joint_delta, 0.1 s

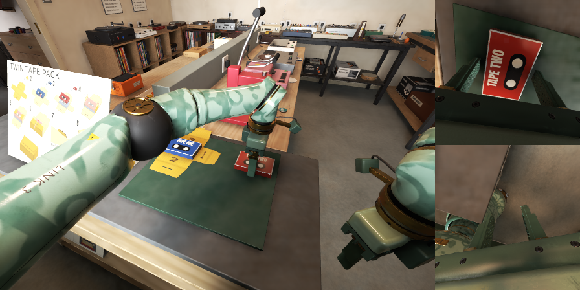R joints 119 54 -102 136 -112 101 24, 368 -196 77, -1 1 -100, 43 -90 -1, 45. L joints 105 -7 -103 41 -109 100 -84, 620 -17 27, 0 0 -100, -98 17 0, 87. Torso joints 239. Base. Camera 194 16 424, 76 15 -63, 19 -98 0

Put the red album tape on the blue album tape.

L500499500498500500499500 B500500500
